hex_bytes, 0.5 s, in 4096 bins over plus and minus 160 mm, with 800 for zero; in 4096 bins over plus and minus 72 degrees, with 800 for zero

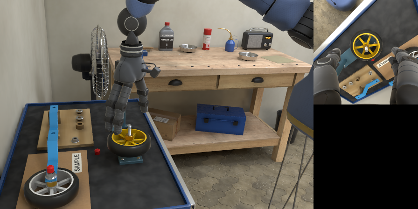R -57 393 820, 0 100 -2, -48 -2 -88, 142, tips 0 -83 180, 15 83 181, -15 81 181. Camera 531, 2 40 92, 100 -5 0

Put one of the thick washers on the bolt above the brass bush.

7AA7F073880A7F97D50F480085D7F28007797FC8007907FE
